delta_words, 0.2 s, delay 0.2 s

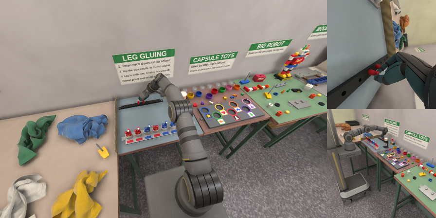R -145 600 627, -25 89 39, -84 1 -55, 1, tips 13 29 104, 13 48 105, 5 36 61. Base. Head -15 48. Camera 1443, 0 74 67, 100 0 0

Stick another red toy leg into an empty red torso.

R up 23 close 1t501506499i501494499m500500498 B500500500
